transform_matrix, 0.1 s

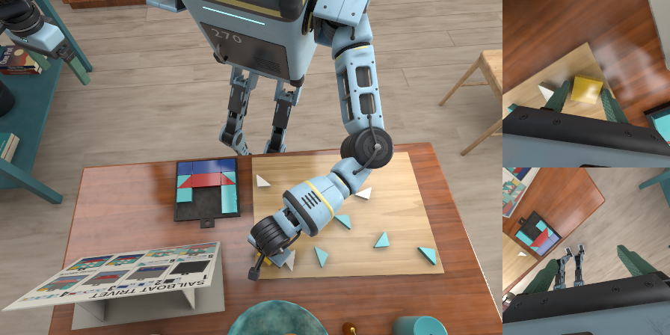R 461 -294 408, 0 0 -100, 0 -100 0, 110. L 582 285 27, 0 1 -100, -29 -96 0, 59. Camera 748 328 918, -40 -20 -89, -41 91 -2
right matrix: 1.000 0.001 0.001 0.461 0.001 -1.000 0.001 -0.294 0.001 -0.001 -1.000 0.408; gripper: 0.110
left matrix: 0.957 -0.291 -0.004 0.582 -0.291 -0.957 0.005 0.285 -0.006 -0.004 -1.000 0.027; gripper: 0.059

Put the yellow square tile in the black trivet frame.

right matrix: 1.000 0.000 0.001 0.461 0.000 -1.000 0.001 -0.294 0.001 -0.001 -1.000 0.408
left gripper: 0.043
